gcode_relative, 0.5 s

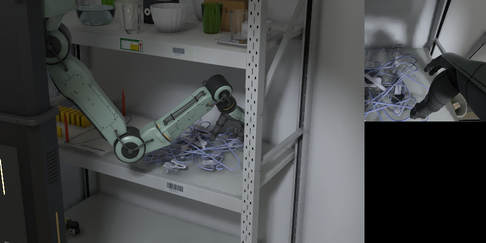R 510 -407 142, 15 36 -92, 76 -63 -12, 106, tips 19 -7 149, 30 119 150, 8 119 150, -13 48 79. Base. Camera -1274 -1101 901, 84 41 -35, 44 -90 -1

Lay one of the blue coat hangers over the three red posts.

G91 G1 X16.2 Y30.8 Z-4.5 A-0.1 B-4.2 C3.9 S115.2
M100 (thumb) -0.1 -5.6 -1.0
M100 (index) -0.1 5.6 0.2
M100 (middle) -0.2 7.7 -0.3
